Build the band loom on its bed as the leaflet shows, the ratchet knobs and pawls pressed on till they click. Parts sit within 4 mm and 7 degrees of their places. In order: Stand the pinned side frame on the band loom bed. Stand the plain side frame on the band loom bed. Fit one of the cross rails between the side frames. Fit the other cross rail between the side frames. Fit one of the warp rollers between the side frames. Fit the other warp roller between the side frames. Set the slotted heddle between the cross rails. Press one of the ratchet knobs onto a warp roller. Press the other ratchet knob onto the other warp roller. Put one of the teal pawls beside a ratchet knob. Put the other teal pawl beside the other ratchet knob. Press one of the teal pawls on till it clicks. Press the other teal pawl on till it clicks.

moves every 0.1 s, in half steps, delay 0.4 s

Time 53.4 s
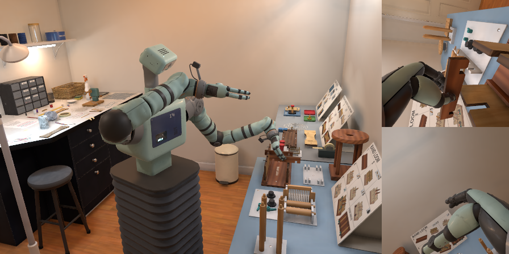C519 R537561507582522553552507415081t513490603i518589604m503590605e443567449 L607670605551579467531518593004t512469604i519453606m506453605e525657650

L496520511
L498508502
hold
hold
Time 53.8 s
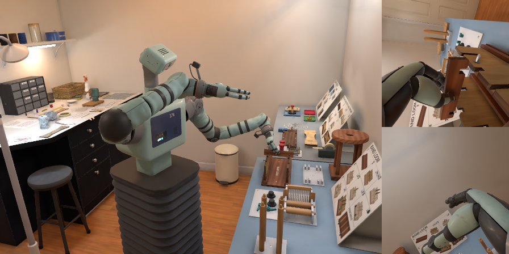C519 R537561507582522552552507415081t513490603i518589604m503590605e443567449 L605673620551579467531519593004t512469604i519454605m506453605e522655656

hold
hold
L496500499505502495500
L495504497509504492500
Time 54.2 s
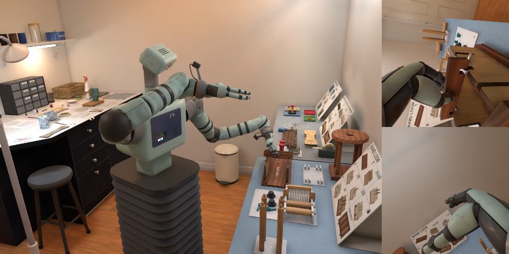C519 R537561507582522552552507415081t513490603i518589604m503590605e443567449 L605675620551579467531518593004t512469604i519454605m506453605e522655655

L495506497509504492500
L495506497507504493500
L496508499
L496508499
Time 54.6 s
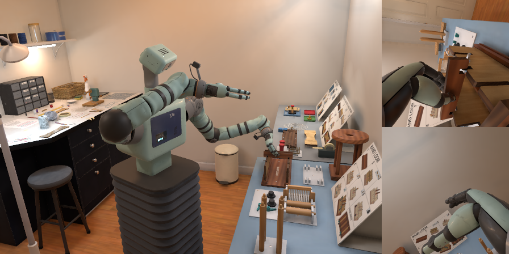C519 R537561507582522552552507415081t513490603i518589604m503590605e443567449 L605675620553579469532515593004t512469604i519454605m506453605e521656655

L496512499502500500500
L498516500
L498508500
hold
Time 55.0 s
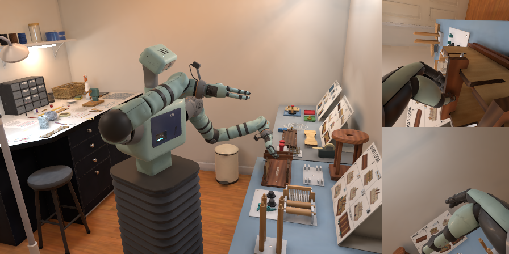C519 R537561507582522552552507415081t513490603i518589604m503590605e443567449 L605678620555578471535510593004t512469604i519454605m506453605e520657654

hold
L498498498
hold
hold
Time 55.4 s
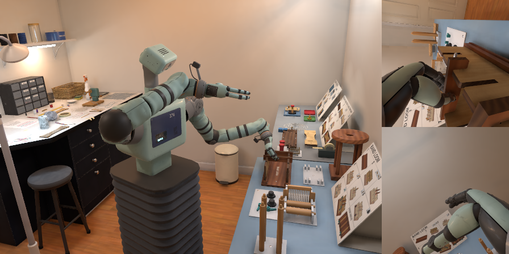C519 R537561507582522552552507415081t513490603i518589604m503590605e444567449 L605680620555578471535510593004t512470604i519454605m506453605e520657653

Lt501490496i499505498m499506497
L498496500t500499500i500500501m500501500
Lt500501500i500499500m500499500
Lt500501500i500498500m500498500
Lt500501499i500498499m500498499
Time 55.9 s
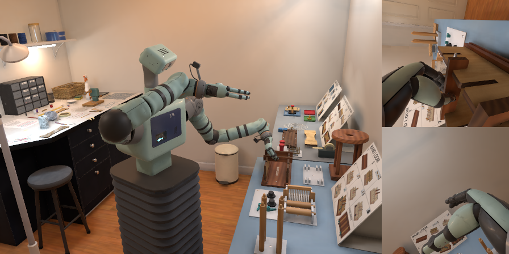C519 R537561507582522552552507415081t513490603i518589604m503590605e444567449 L605680620555578471535510593004t512470604i519454605m506453605e520657653

Lt500502500i500497500m500497500
Lt500507500i500493500m500493500
Lt501505500
hold
Li501498500
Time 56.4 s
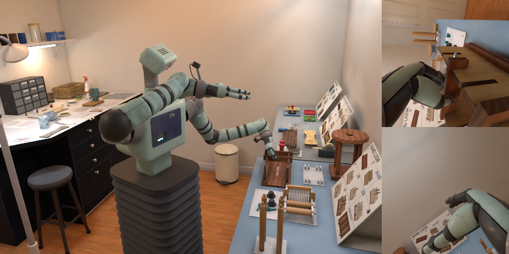C519 R537561507582522552552507415081t513490603i518589604m503590605e444567449 L605680620555578471535510593009t512472604i519451605m506450605e520657653

L498488498
L498466498
L497450486t500503500i500496500m500497500e508490509
L495450454502500502500t500509500i500491500m500491500e513498495
